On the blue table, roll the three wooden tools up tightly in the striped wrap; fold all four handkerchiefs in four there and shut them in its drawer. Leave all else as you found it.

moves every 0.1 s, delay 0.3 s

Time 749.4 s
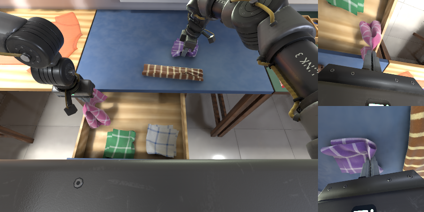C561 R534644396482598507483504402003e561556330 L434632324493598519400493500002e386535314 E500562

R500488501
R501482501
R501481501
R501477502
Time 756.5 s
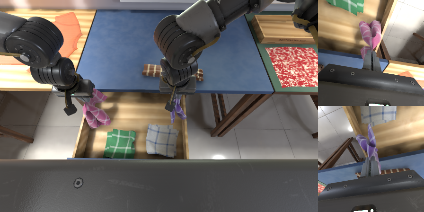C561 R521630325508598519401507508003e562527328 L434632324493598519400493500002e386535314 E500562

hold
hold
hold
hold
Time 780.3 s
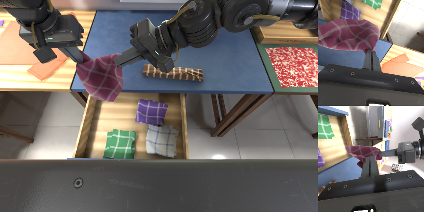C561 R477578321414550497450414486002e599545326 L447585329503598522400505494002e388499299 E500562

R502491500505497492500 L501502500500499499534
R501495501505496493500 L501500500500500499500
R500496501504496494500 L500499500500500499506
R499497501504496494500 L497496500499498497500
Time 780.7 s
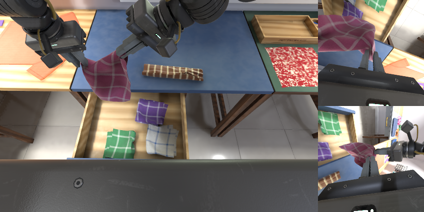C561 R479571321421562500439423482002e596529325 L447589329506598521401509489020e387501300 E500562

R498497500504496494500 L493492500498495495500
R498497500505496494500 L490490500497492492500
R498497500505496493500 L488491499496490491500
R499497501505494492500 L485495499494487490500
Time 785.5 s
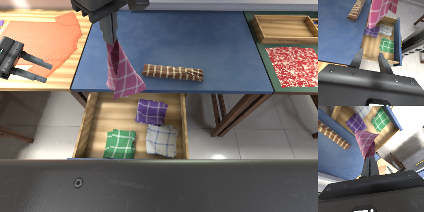C561 R475563323479598505443492418002e552488307 L413603331574567500498502400044e350540268 E500562

hold
hold
hold
hold
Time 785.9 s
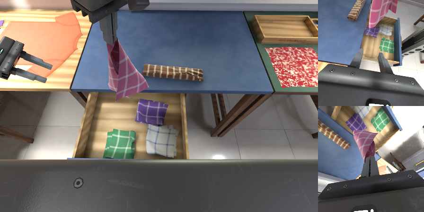C561 R475563323479598505443492418002e552488307 L413603331574567500498502400044e350540268 E500562

hold
hold
hold
hold
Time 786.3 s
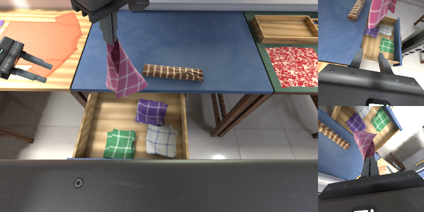C561 R475563323479598505443492418002e552488307 L413603331574567500498502400044e350540268 E500562

hold
hold
hold
hold
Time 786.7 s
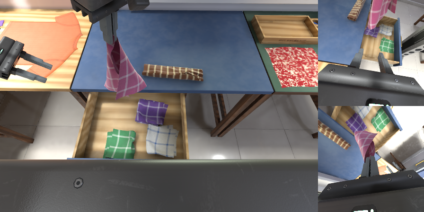C561 R475563323479598505443492418002e552488307 L413603331574567500498502400044e350540268 E500562

hold
hold
hold
hold
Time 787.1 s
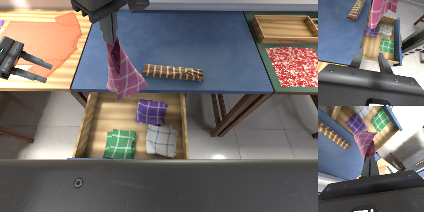C561 R475563323479598505443492418002e552488307 L413603331574567500498502400044e350540268 E500562

hold
hold
hold
hold
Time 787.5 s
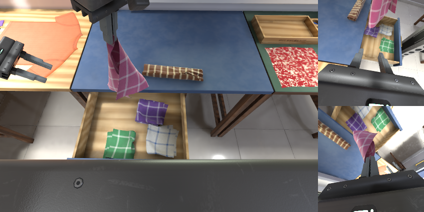C561 R475563323479598505443492418002e552488307 L413603331574567500498502400044e350540268 E500562

hold
hold
hold
hold
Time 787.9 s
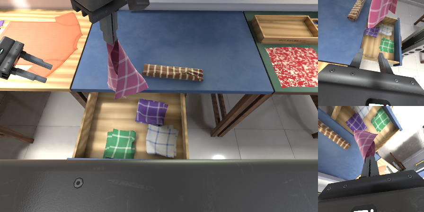C561 R475563323479598505443492418002e552488307 L413603331574567500498502400044e350540268 E500562

hold
hold
hold
hold
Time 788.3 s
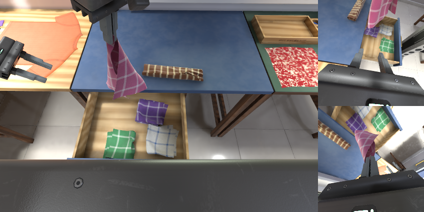C561 R475563323479598505443492418002e552488307 L413603331574567500498502400044e350540268 E500562

hold
hold
hold
hold
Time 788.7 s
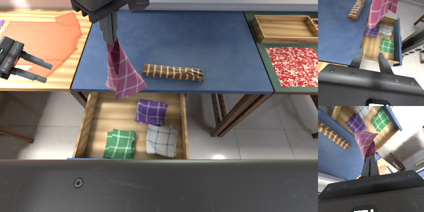C561 R475563323479598505443492418002e552488307 L413603331574567500498502400044e350540268 E500562

hold
hold
hold
hold
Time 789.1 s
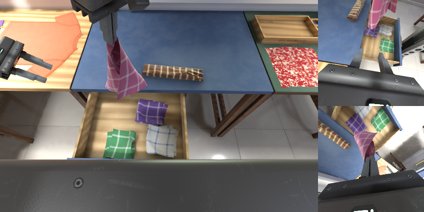C561 R475563323479598505443492418002e552488307 L413603331574567500498502400044e350540268 E500562

hold
hold
hold
hold
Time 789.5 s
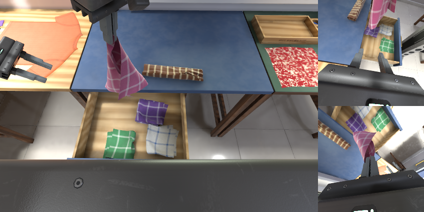C561 R475563323479598505443492418002e552488307 L413603331574567500498502400044e350540268 E500562

hold
hold
hold
hold
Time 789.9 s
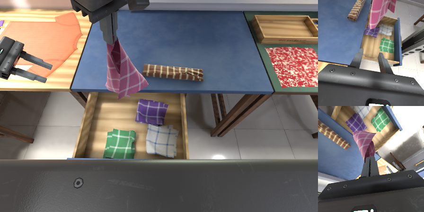C561 R475563323479598505443492418002e552488307 L413603331574567500498502400044e350540268 E500562

hold
hold
hold
hold
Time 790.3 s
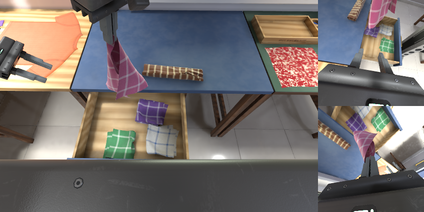C561 R475563323479598505443492418002e552488307 L413603331574567500498502400044e350540268 E500562

hold
hold
hold
hold
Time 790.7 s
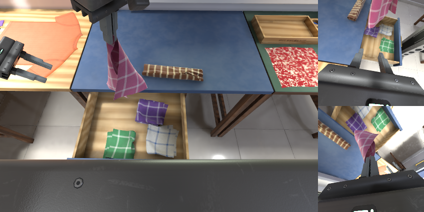C561 R475563323479598505443492418002e552488307 L413603331574567500498502400044e350540268 E500562

L510498492499496496500
L520496484497493492500
L528496476495490489500
L530494474495489487497
L532494472495488486500
R500500500 L533494472495488486500
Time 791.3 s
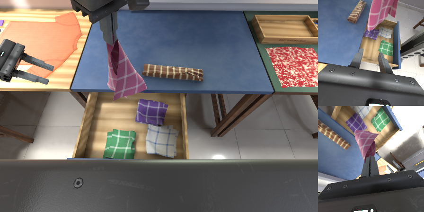C561 R475563323479598505443492418002e552488307 L416602328577563502502500400044e348542264 E500562

L534494472495489486500
L534494474495489487500
L533494477496491488500
L532495481496492490497
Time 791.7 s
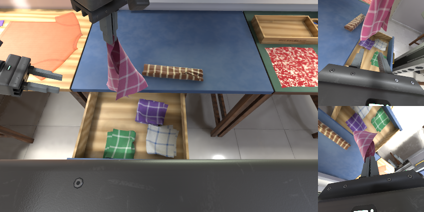C561 R475563323479598505443492418002e552488307 L429600318586550511517492402041e345549251 E500562

L529497487497494493500
L528499491498496495500
L525501496
L524504499
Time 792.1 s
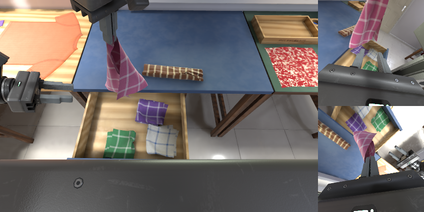C561 R475563323479598505443492418002e552488307 L442598309591537519527483405038e344552244 E500562

L522505502
L521506502
L517506502
L513505501
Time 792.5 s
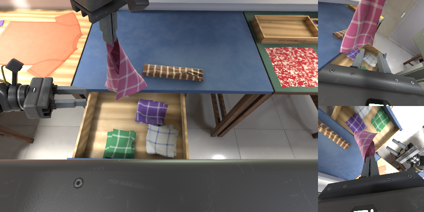C561 R475563323479598505443492418002e552488307 L452599307592533522530480407038e345552251 E500562

L508503500
hold
hold
hold
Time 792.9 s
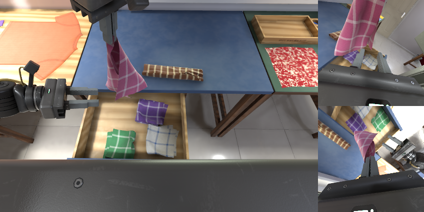C561 R475563323479598505443492418002e552488307 L459601308592533522529480407038e347553259 E500562

hold
hold
hold
L500500500
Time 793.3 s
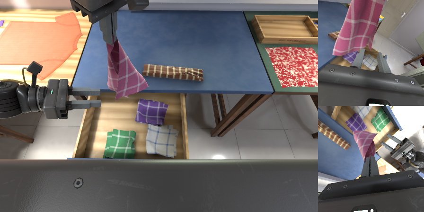C561 R475563323479598505443492418002e552488307 L460601308592533522529480407038e347553261 E500562

L504501501
L510503502
L517506504500500500497
L522508505e511505531
L524508505e513506533
L523508505e514506532
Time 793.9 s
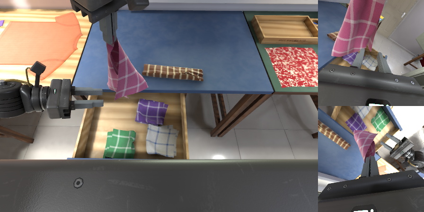C561 R475563323479598505443492418002e552488307 L462602308592533522529480407038e348554263 E500562

L521507504500499500497e514507528
L517506503
L511504502
L505502501
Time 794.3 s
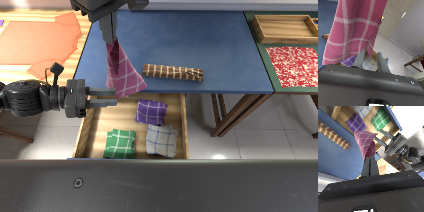C561 R475563323479598505443492418002e552488307 L471605310592533522529480407032e352555275 E500562

hold
hold
L500500500500500500484
hold
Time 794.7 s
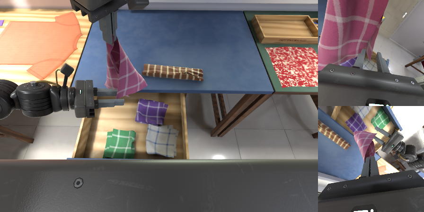C561 R475563323479598505443492418002e552488307 L475607311592533522530480407032e356558281 E500562

hold
hold
L500499499500501500484
hold
L500500500500500500500
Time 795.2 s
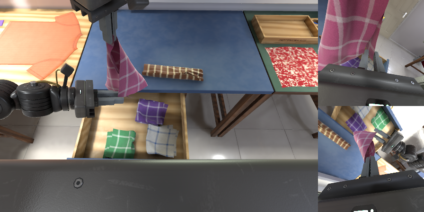C561 R475563323479598505443492418002e552488307 L475607311592533523530480407016e356558281 E500562

hold
hold
hold
hold
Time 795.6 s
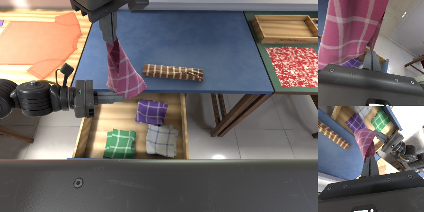C561 R475563323479598505443492418002e552488307 L475606311592533522529480407002e356557281 E500562

hold
hold
hold
hold
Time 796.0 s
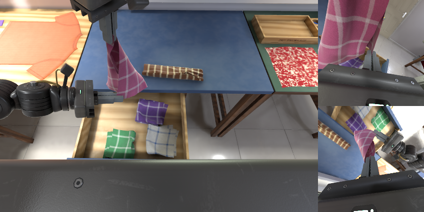C561 R475563323479598505443492418002e552488307 L475607311592533522530480407002e356558281 E500562

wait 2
R501500500500501500500 L501499500
R502499502499506500500 L502498501500500501500
R504499505498512501500 L504497502499499502500
R506498507498516501500 L506496503498499503500
R507498507497519501500 L507496503498499504500
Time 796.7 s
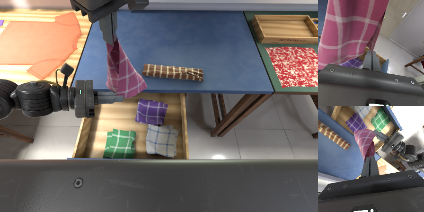C561 R476563323479598505442492419002e552488307 L476606311592533522530480407002e356558281 E500562

R507497508497520501500 L507495503498499504500
R507498508497520501500 L506495503498498504500
R507498508497520501500 L506495504498498504500
R507498507497520501500 L507495504498499504500
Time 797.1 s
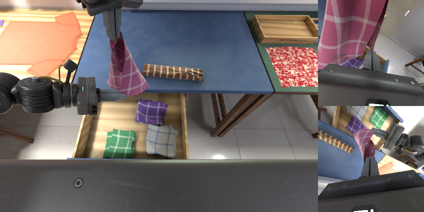C561 R478562326480598506425489434002e553489308 L478605312590537522532479407002e357556284 E500562

R507497507496520501500 L507495504497499504500
R507498507496520501500 L507495503497499504500
R507498508497520501500 L507495502498499503500
R507498508497520501500e503499500 L506495503498499504500
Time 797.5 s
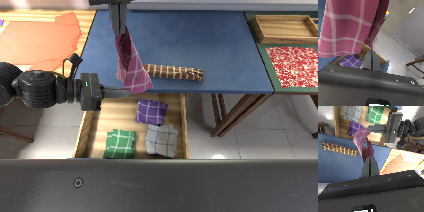C561 R480561329480598508411485458002e555490309 L480603314587543523535478409002e360552289 E500562

R507498508497520501500e503494496 L506495503498498504500
R507498507497520501500e502493495 L506494503498498504500
R507498507497520501500e502497498 L507495502497499504500
R507498507496520501500 L506495502497499504500
